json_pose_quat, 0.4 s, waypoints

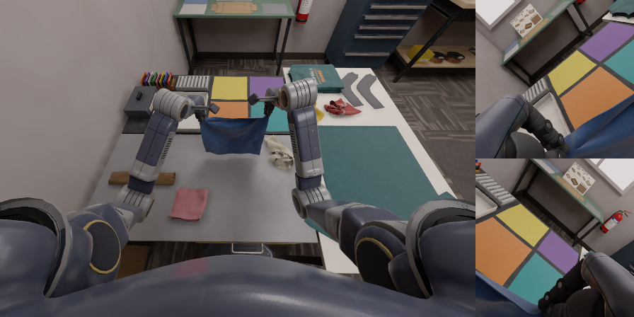R 567 -117 1075, 14 1 -99, 99 7 14, 0, tips 15 42 126, 26 47 124, 6 52 127, -10 43 56, -22 42 51. L 566 145 1044, 14 -2 -99, -99 7 -14, 0, tips 14 -41 124, 22 -45 124, 6 -48 125, -11 -42 56, -22 -42 51. Base. Head 0 60. Camera 101 1 1530, 50 0 -87, 0 -100 0
{"right": {"position": [0.567, -0.117, 1.075], "rotation": [0.046, 0.679, 0.731, 0.052], "gripper": 0.000, "thumb": [0.015, 0.042, 0.126], "index": [0.026, 0.047, 0.124], "middle": [0.006, 0.052, 0.127], "ring": [-0.010, 0.043, 0.056], "little": [-0.022, 0.042, 0.051]}, "left": {"position": [0.566, 0.145, 1.044], "rotation": [0.045, -0.680, 0.730, -0.053], "gripper": 0.000, "thumb": [0.014, -0.041, 0.124], "index": [0.022, -0.045, 0.124], "middle": [0.006, -0.048, 0.125], "ring": [-0.011, -0.042, 0.056], "little": [-0.022, -0.042, 0.051]}, "base": [0.000, 0.000, 0.000], "head": [0.002, 1.048]}

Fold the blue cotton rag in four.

{"right": {"position": [0.562, -0.118, 1.054], "thumb": [0.018, 0.070, 0.114], "index": [0.020, 0.036, 0.120], "middle": [0.005, 0.037, 0.119], "little": [-0.021, 0.041, 0.051]}, "left": {"position": [0.562, 0.145, 1.010], "rotation": [0.050, -0.680, 0.730, -0.052], "thumb": [0.017, -0.064, 0.114], "index": [0.020, -0.036, 0.120], "middle": [0.005, -0.037, 0.119], "ring": [-0.011, -0.043, 0.056], "little": [-0.021, -0.041, 0.051]}, "head": [0.004, 1.047]}
